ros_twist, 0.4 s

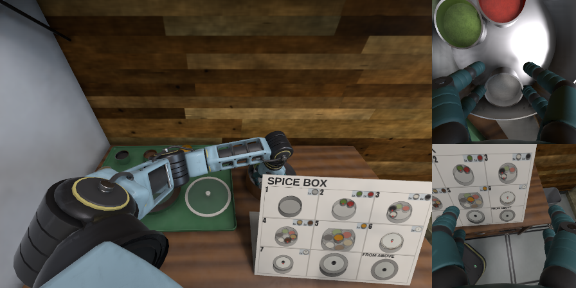R 442 -200 296, 60 43 -67, 61 -79 4, 112, tips 19 -66 131, 19 66 131, -19 66 131, -19 -66 131. L 550 222 55, 17 5 -98, 25 -97 0, 49, tips 19 32 131, 19 -33 131, -19 -34 131, -19 34 131. Base. Head 45 42. Camera 113 59 637, 52 52 -67, 71 -71 0

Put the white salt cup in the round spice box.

right_twist: {linear: {x: 0.000, y: 0.000, z: 0.000}, angular: {x: 0.00, y: 0.00, z: 0.00}}
right_gripper: {position: 0.112}
right_thumb: {thumb_x: 0.000, thumb_y: 0.000, thumb_z: 0.000}
right_index: {index_x: 0.000, index_y: 0.000, index_z: 0.000}
right_middle: {middle_x: 0.000, middle_y: 0.000, middle_z: 0.000}
right_ring: {ring_x: 0.000, ring_y: 0.000, ring_z: 0.000}
left_twist: {linear: {x: -0.001, y: 0.002, z: 0.000}, angular: {x: 0.00, y: 0.00, z: 0.00}}
left_gripper: {position: 0.049}
left_thumb: {thumb_x: 0.000, thumb_y: 0.000, thumb_z: 0.000}
left_index: {index_x: 0.000, index_y: 0.000, index_z: 0.000}
left_middle: {middle_x: 0.000, middle_y: 0.004, middle_z: -0.003}
left_ring: {ring_x: 0.000, ring_y: -0.003, ring_z: 0.000}
cmd_vel: {linear: {x: 0.000, y: 0.000}, angular: {z: 0.000}}
head: {pan: 0.00, tilt: 0.00}
